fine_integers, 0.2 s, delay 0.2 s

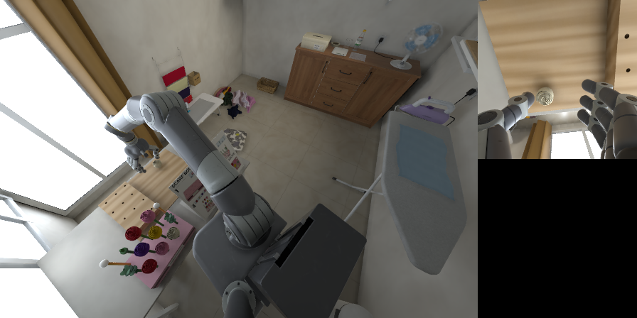R 726 118 925, -1 0 -100, -7 100 0, 80, tips 0 -52 176, 30 50 178, 0 50 178, -30 50 178. Base. Camera -9 106 1695, 41 -40 -82, -70 -71 0
72641,11795,92502,1036,-31318,-23,7958,0,-5241,17582,3034,4994,17799,0,5047,17790,-3034,4994,17818,0,0,0

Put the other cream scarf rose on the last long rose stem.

77642,9114,87814,2201,-31354,-8,8038,0,-5245,17578,3034,5006,17800,0,4999,17791,-3034,5095,17815,-2,-2,2
